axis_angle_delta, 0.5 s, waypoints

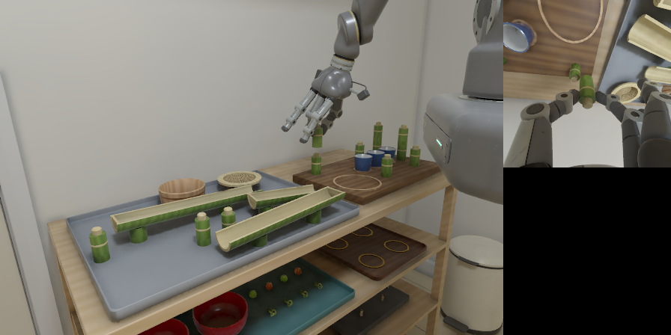R 386 -459 177, 32 -12 -94, 47 88 5, 24, tips 0 -25 175, 30 96 176, 0 23 177, -30 109 170. Base. Camera 240 514 355, 33 -90 -29, -94 -33 -4

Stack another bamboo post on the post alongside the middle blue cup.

position: -8.7 -17.2 -0.2; rotation: -0.86 -0.02 -0.52 0.2; gripper: 1.0; thumb: 0.0 1.1 -0.4; index: 0.0 0.0 0.0; middle: 0.0 -1.7 -0.6; ring: 0.0 0.0 0.0
base: 0.0 0.0 0.0
